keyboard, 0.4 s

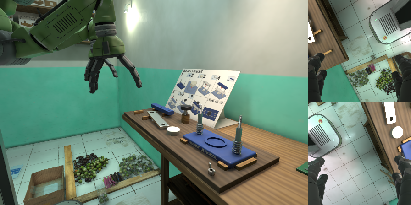R -123 71 536, 10 99 12, 99 -11 6, 126, tips 18 -74 147, 18 74 147, -18 74 147, -18 -74 147. L -278 70 879, 11 99 -11, -99 11 -4, 126, tips 18 74 147, 18 -74 147, -18 -74 147, -18 74 147. Base. Camera 304, 0 23 97, 100 0 0

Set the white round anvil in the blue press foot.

B 4 -12 8.7
